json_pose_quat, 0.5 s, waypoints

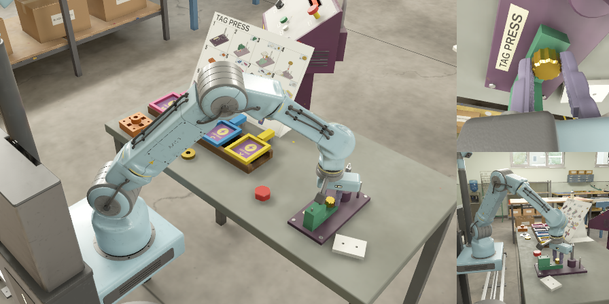R 458 -363 50, 0 0 -100, 57 -82 0, 26. Base. Camera -394 -836 952, 56 55 -62, 70 -72 0
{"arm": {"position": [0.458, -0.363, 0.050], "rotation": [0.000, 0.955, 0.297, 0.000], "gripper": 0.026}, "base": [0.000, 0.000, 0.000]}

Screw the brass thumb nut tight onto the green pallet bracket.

{"arm": {"position": [0.473, -0.363, 0.050], "rotation": [0.003, 0.967, -0.254, -0.004], "gripper": 0.016}}
